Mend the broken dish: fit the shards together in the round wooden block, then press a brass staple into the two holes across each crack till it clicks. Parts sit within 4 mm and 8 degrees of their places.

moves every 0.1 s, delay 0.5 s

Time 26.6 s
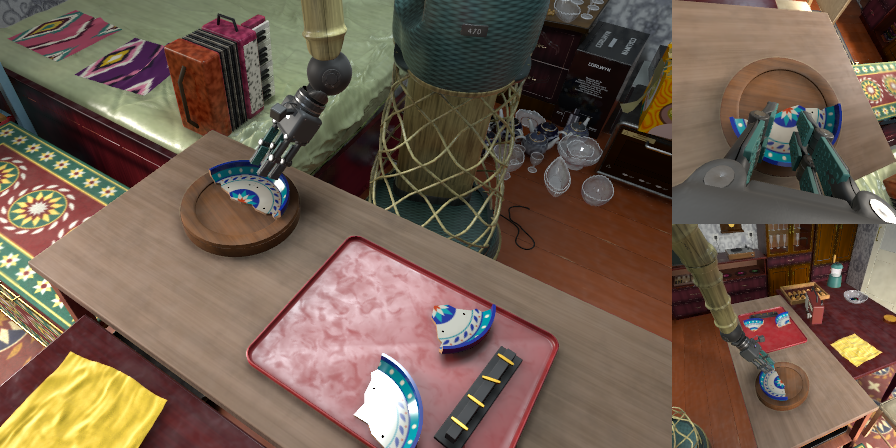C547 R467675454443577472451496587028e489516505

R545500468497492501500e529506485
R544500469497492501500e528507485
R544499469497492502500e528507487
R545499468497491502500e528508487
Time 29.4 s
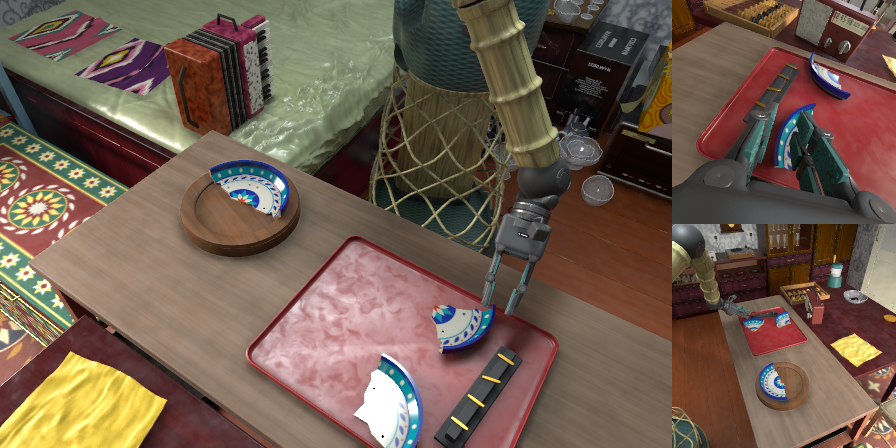C547 R568683377465560428412504547028e535553466

R498517497
R499515498
R500510500
R500505501501499500500
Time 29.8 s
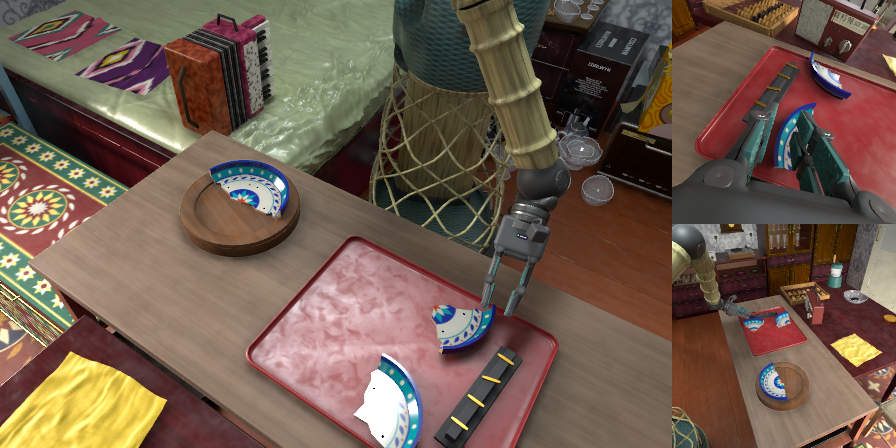C547 R568685376464560428412504547028e535554465

hold
hold
hold
R501500500500500500472
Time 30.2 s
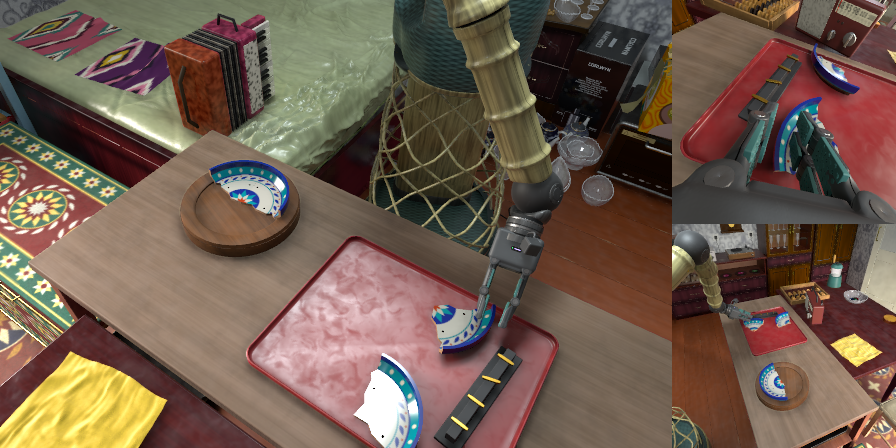C547 R567692375464560428412504547028e535559463

hold
hold
hold
hold
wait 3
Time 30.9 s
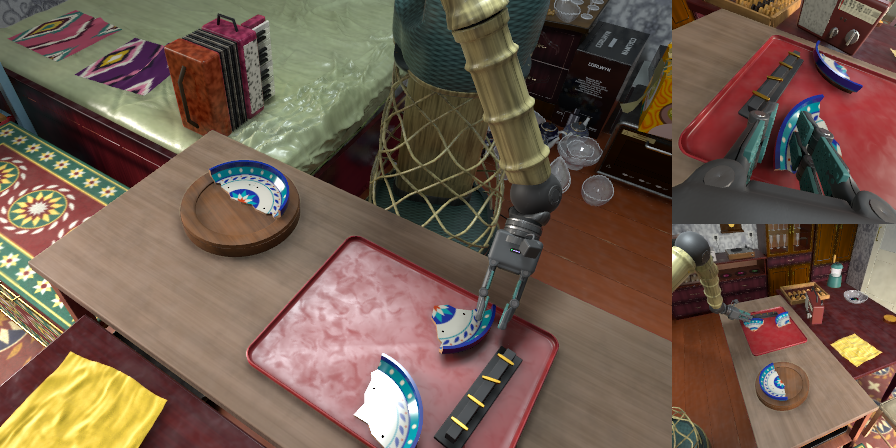C547 R567692375465561429411503546028e535560462

R500496500
R500490500
R499481501
R499471501500501500500e498478510
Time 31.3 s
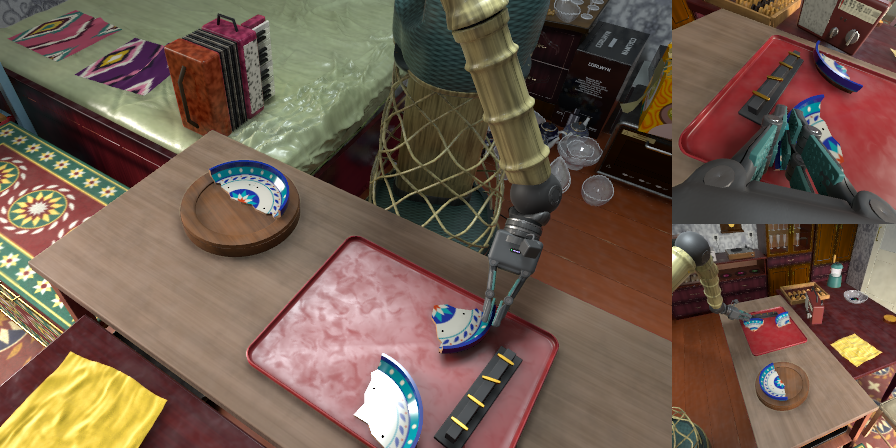C547 R567692375465561429411503546006e535560462

R492464504500502500500e495472514
R482461509500503500500e487468518
R471466515500503500500e480469519
R462475519500504501500e476474517
R457486522500505501500e474480515
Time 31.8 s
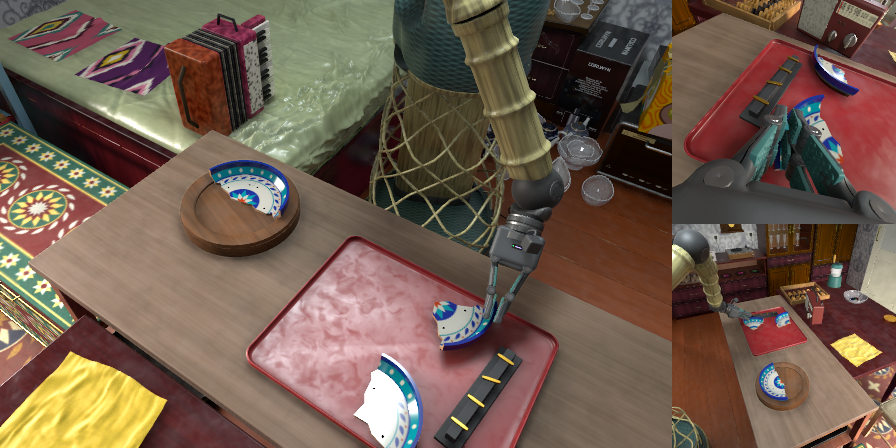C547 R567686376465561429411503546006e534554465

R455494523500505501500e474485513
R454498523500505500500e474488512
R454499524500505500500e474489511
R454500524501505501500e474491511
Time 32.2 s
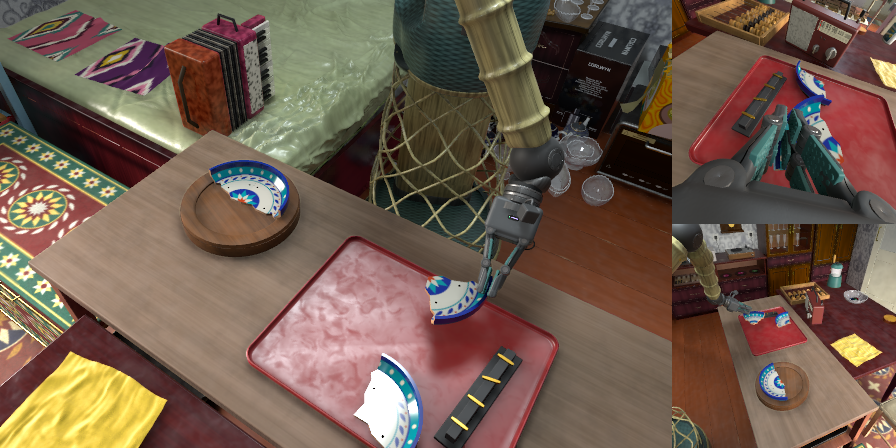C547 R558671381463561430413504550006e525540473

R454500524501506501500e474492512
R455499524500506501500e474493513
R454499524500506501500e473493513
R454499524500506500500e473494514
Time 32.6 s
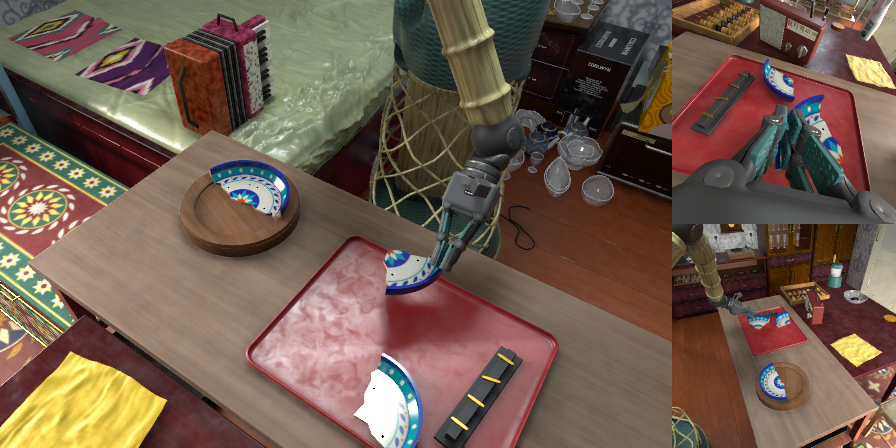C547 R538669391458561433417504556006e513535479

R455499524500506500500e473494515
R455500524501505501500e473495515
R455500524501505501500e473495516
R455499523500505501500e473496517
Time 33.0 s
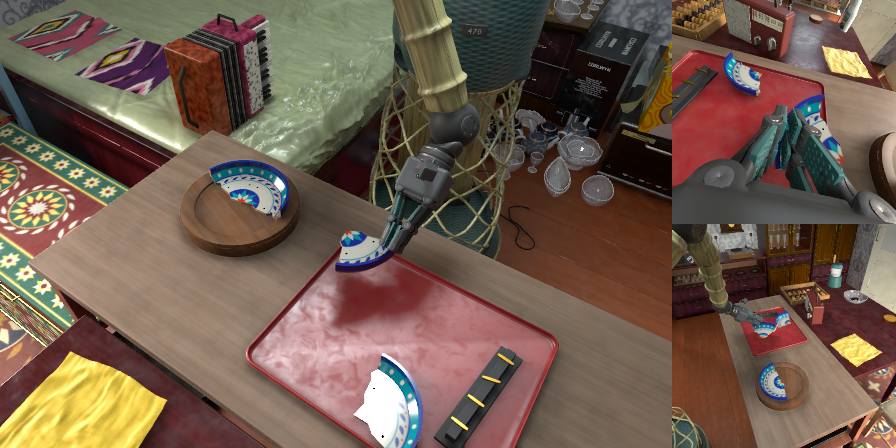C547 R518669401452561436422503562006e501531484

R455499524500505501500e472496519
R454499524500505500500e472497520
R455500524500505500500e472498520
R457503523501505501500e473501518
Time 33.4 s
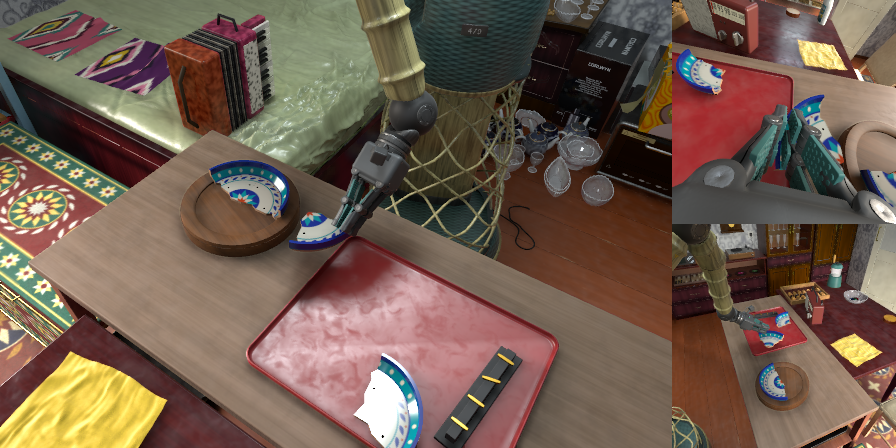C547 R498669412448561441427503568006e488529492

R461507521501504501500e475504515
R470510516e480507509
R482513510e486510500
R491513505500501501500e493510495
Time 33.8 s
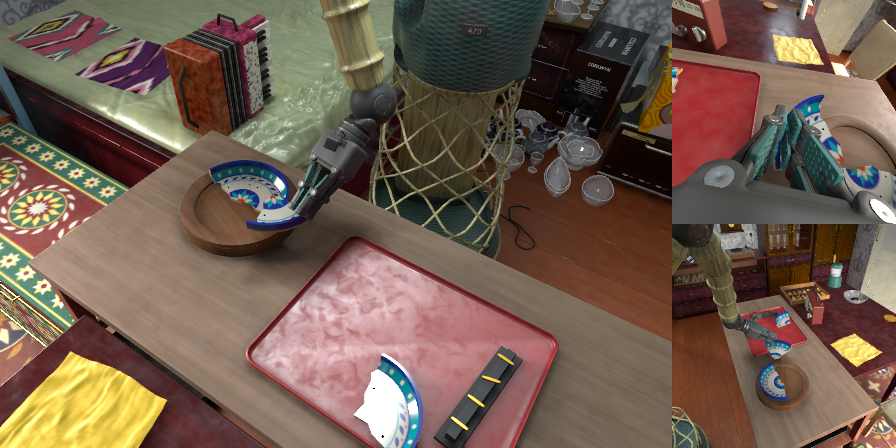C547 R478669422444561444432503573006e475528501

R497509501e498508494
R500505501e500504496
Re500501499
hold
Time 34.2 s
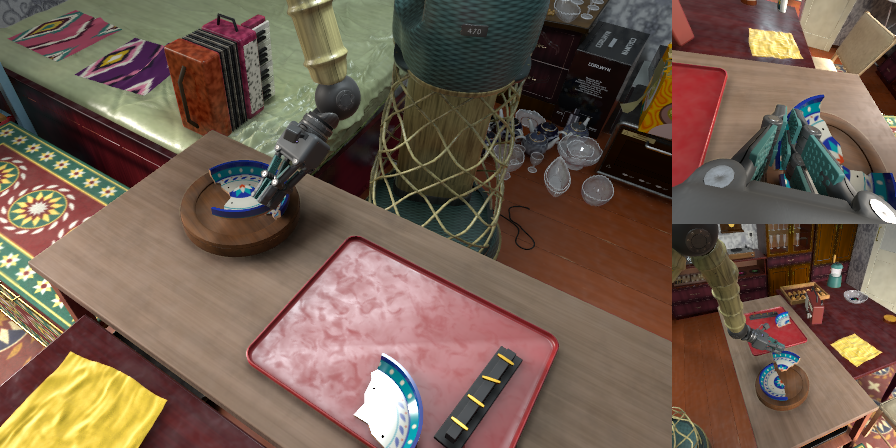C547 R463673431441561447435503576006e465531505

hold
hold
R502502500498500499500e490505502
R502505500497499498500e479513505
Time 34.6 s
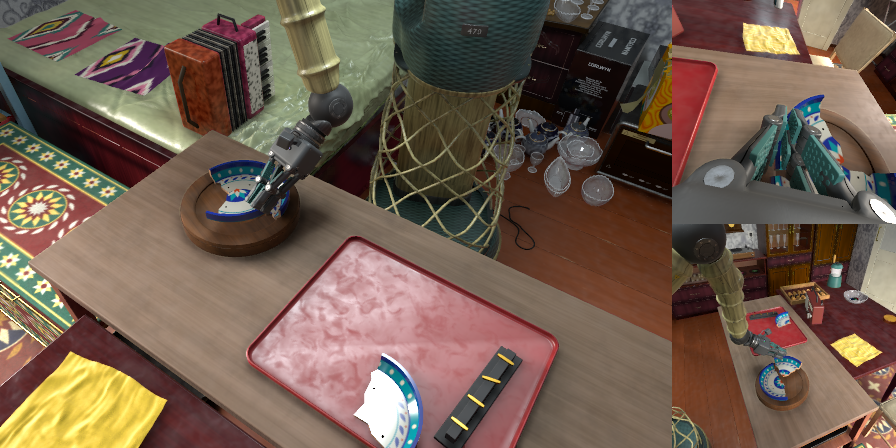C547 R461676431440561447435502576006e464533503

R501509501e478516504
R500511501e483517500
R501511500
R501510500
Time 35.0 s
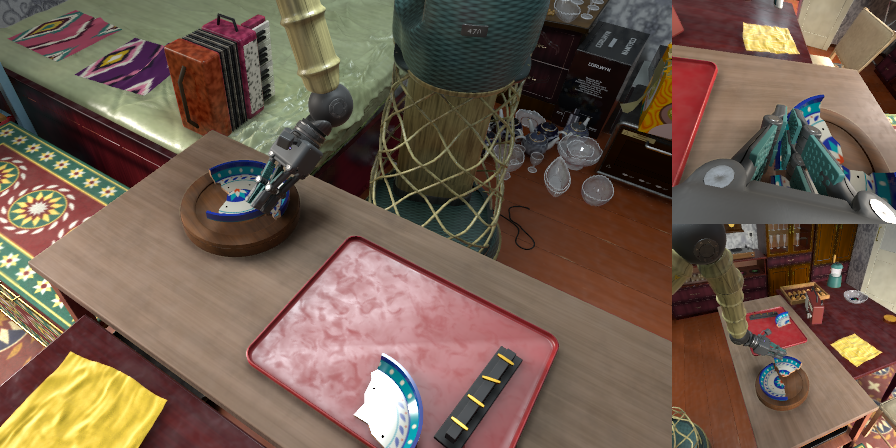C547 R462677431441561447435504576006e463534504

R501509501
R500507500
R501504501
hold
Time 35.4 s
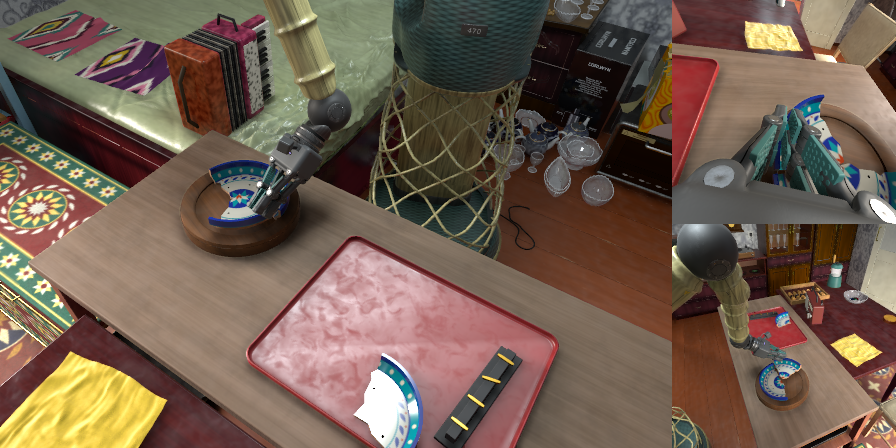C547 R462681431442560445435506576006e455541504

R501500502
R501501501
R501502501
R501502500
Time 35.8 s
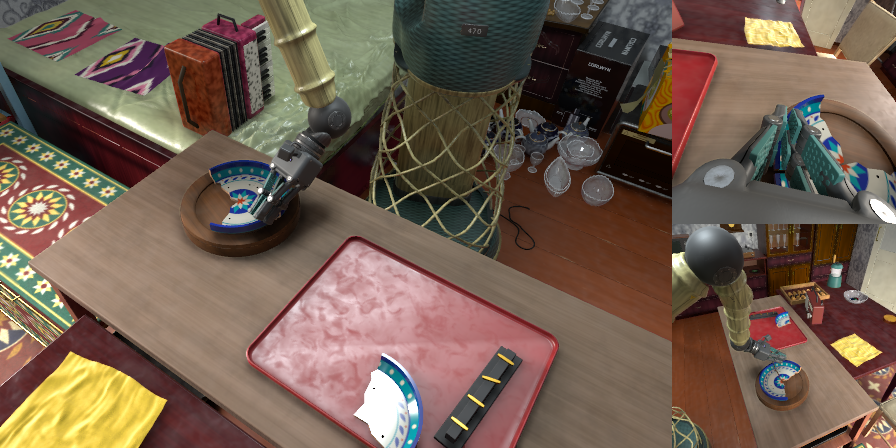C547 R462685432442560445435506576006e455544502

R500502500
R500501500501500501500
R501500500
hold
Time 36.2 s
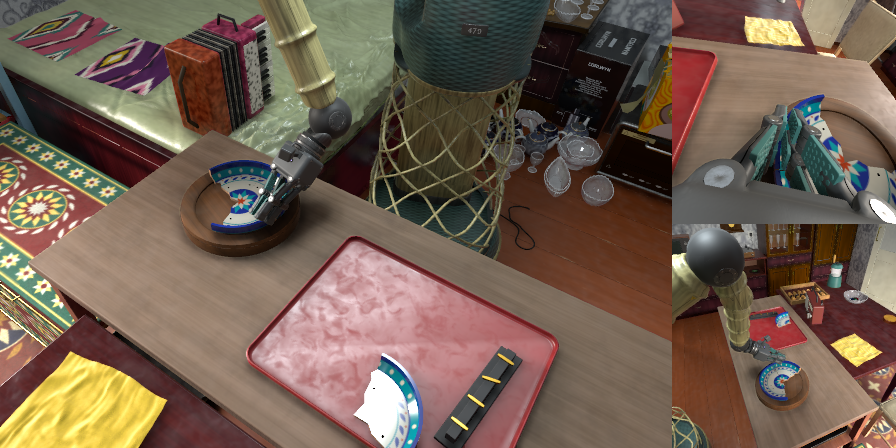C547 R462685432442561445435506576006e455544502

hold
hold
R500500500500500500522
hold
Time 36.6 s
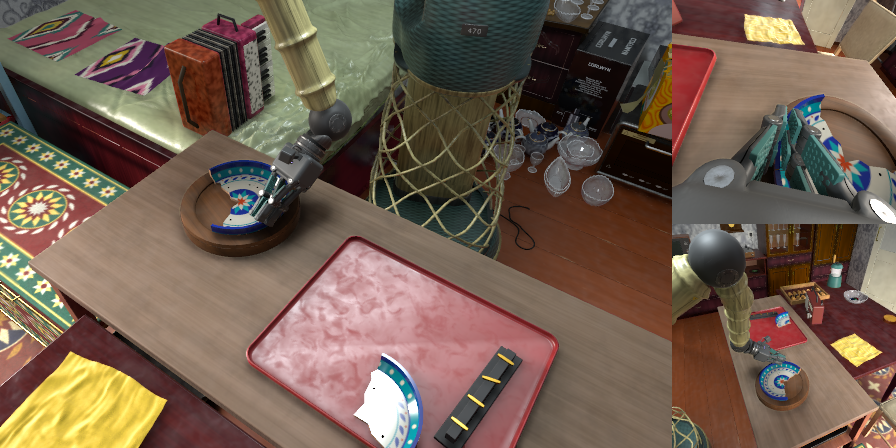C547 R462686432442561446435505576006e455545501

hold
hold
R501496500
R501489500
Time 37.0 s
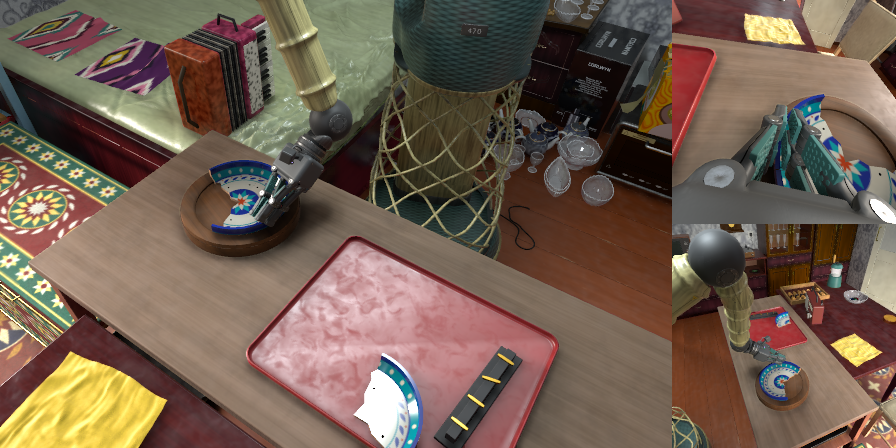C547 R462686432442561446435505576007e455545501

R504481496501498499500e505483511
R510476489503494497500e507477516
R517477480505490496500e508477515
R523484471506486495500e511482507
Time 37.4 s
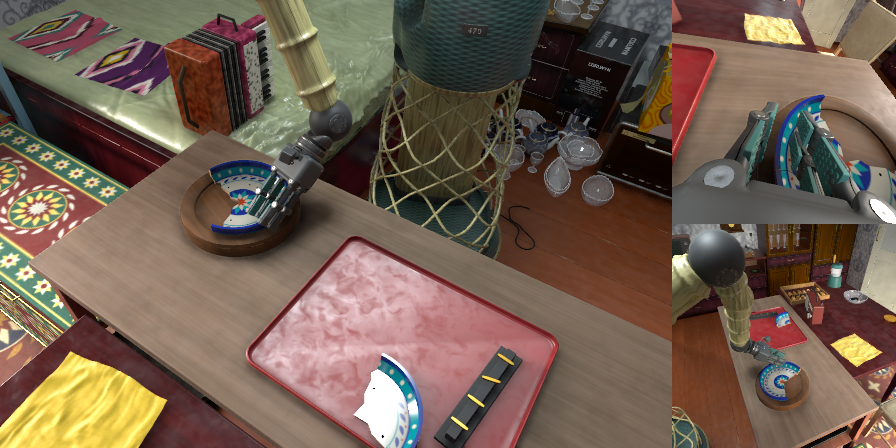C547 R462686432442561446435504576028e455544501

R526492467507484494500e514487500
R526497467508484494500e517490495
R526500469508484495500e520492490
R525501471509484495500
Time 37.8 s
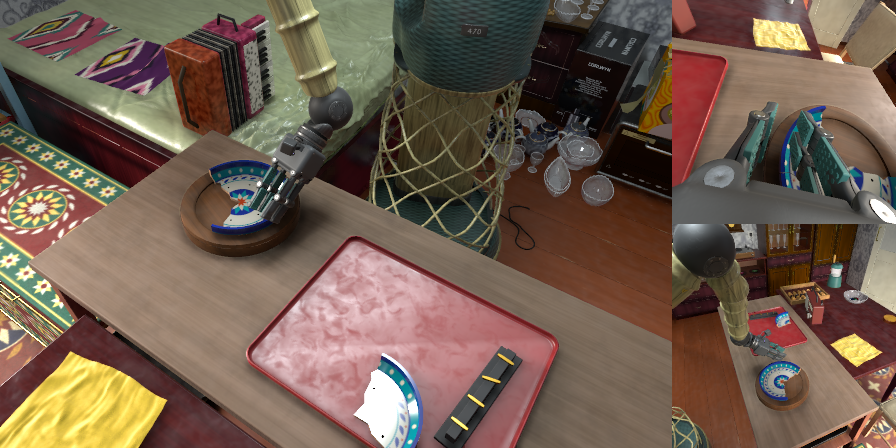C547 R466677427449565444429504570028e458536507

R524502472509484495500
R523501472509484496500
R520500475508485497500
R517499480507488498500
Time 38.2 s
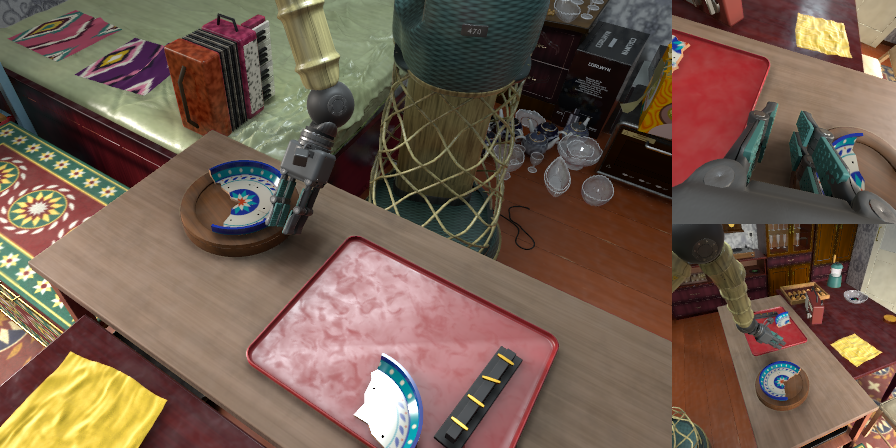C547 R477675413468575442414503552028e466531504

R514500484506490499500
R513500485505491499500
R513500484505491499500
R513500483506490500500
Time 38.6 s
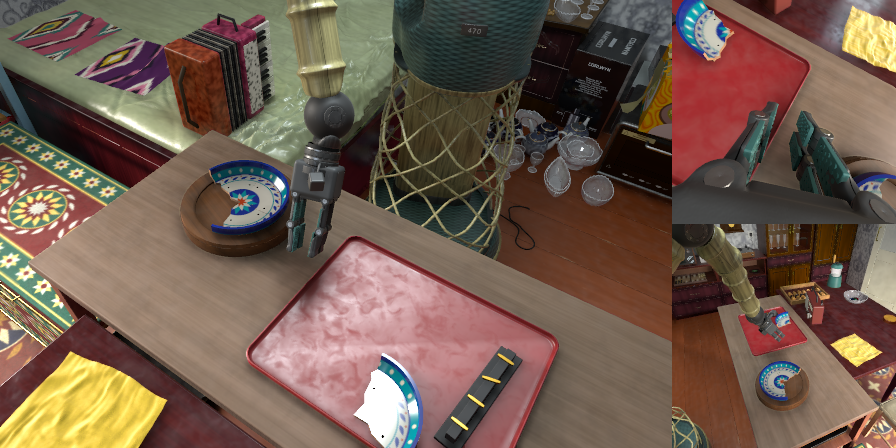C547 R487676401485584448405502531028e485527496

R515500483506490500500e553513483
R518501480507488500500e543518484
R518501477509485501500e542523482
R521501474510484502500e536525482
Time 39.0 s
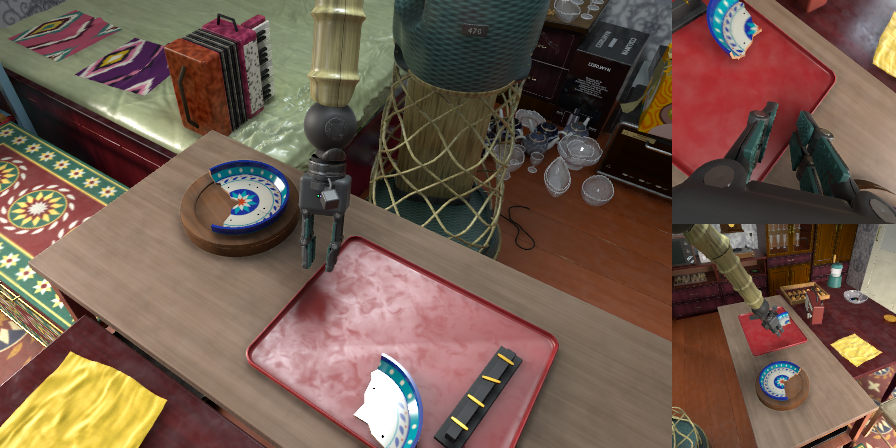C547 R492676394494588453401502516028e514526486

R524501473510484502500e519523484
R523501473509485502500e505521486
R521501473509485502500e502523486
R522502471509484503500e500525485
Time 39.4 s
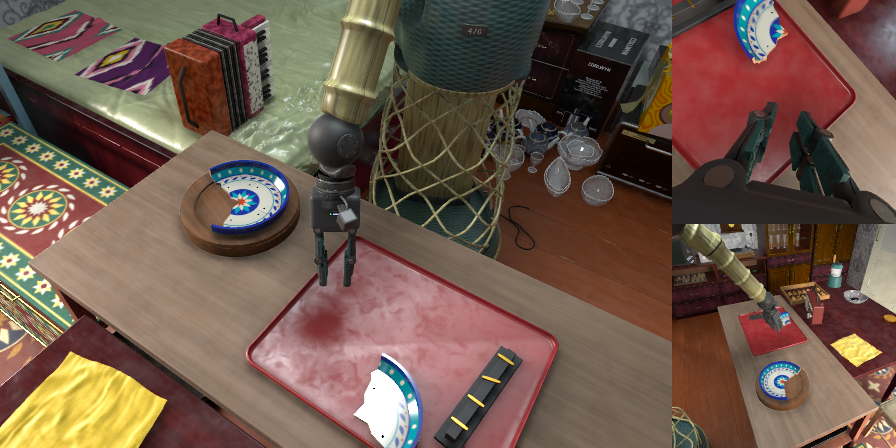C547 R499676385502593464400501497028e536534478

R525503470508484504500e501528483
R525505469508484504500e504533483
R524509469507485504500e499538481
R521514473506487504500e498538483
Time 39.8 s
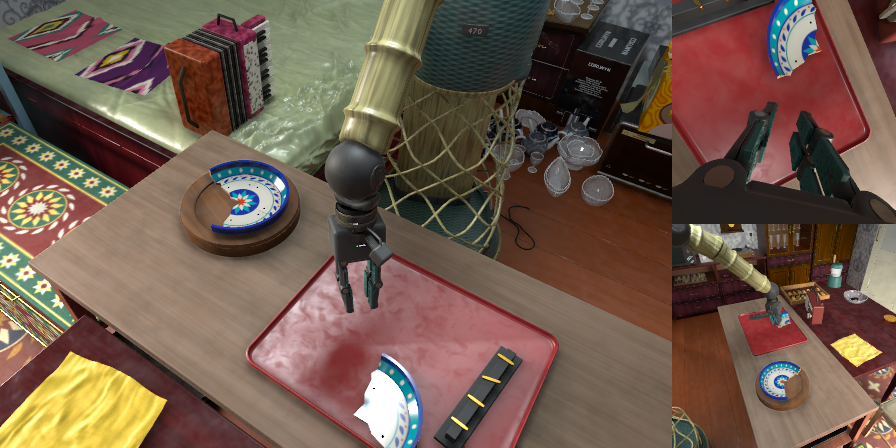C547 R509677373506598479403500474028e541544471

R516516479504490503500
R511515487502494502500
R505511493
R502506497
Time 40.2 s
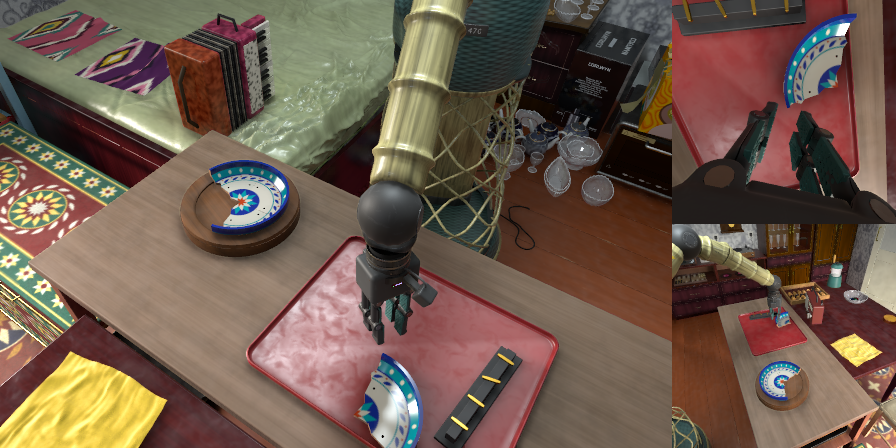C547 R520679359503600493413499452028e542559463

hold
R500500501500500500500
hold
R500500500
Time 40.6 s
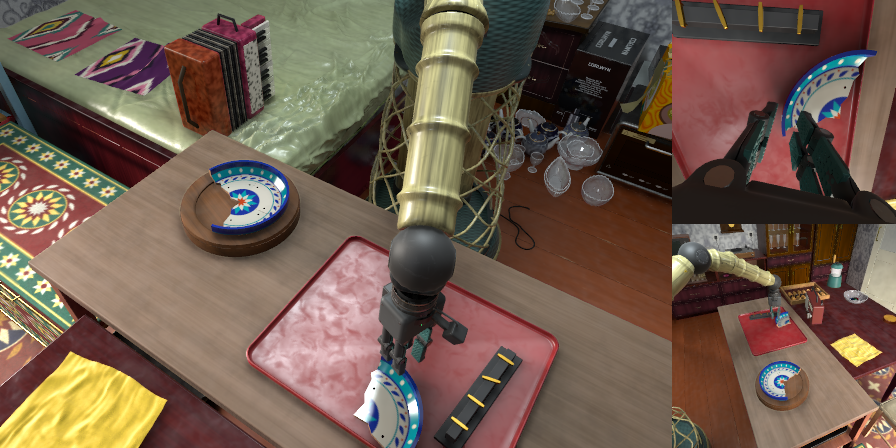C547 R525685352500600498418498443028e543571458

R501504498
R503508496
R504514495
R503517496500499500500
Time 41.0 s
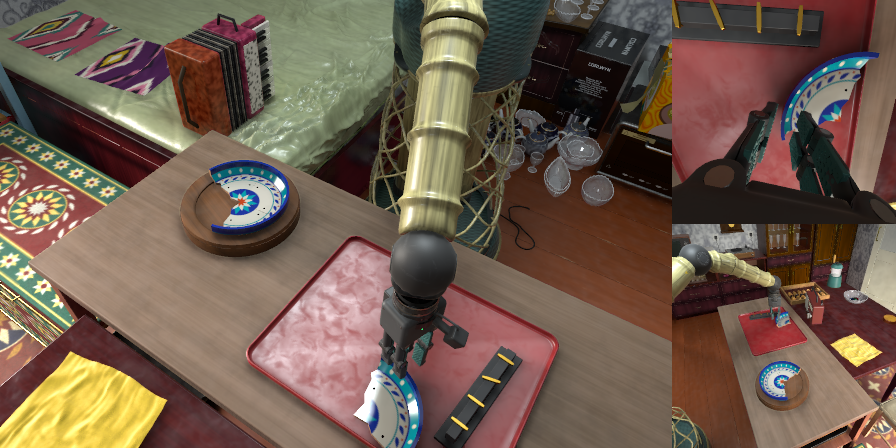C547 R525686352500600498418498443028e543571458

R502517498
R500512499
R500506500
hold
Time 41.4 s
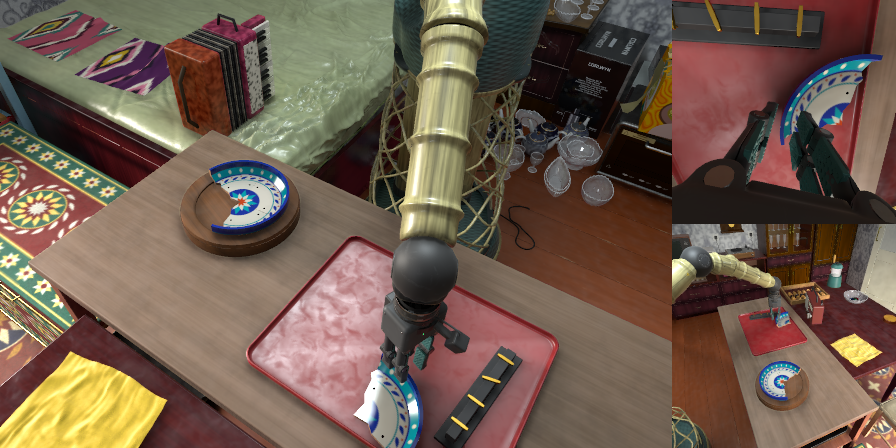C547 R526689351500600498418498443028e543575457

R500499500
hold
R500500500500500500472
hold
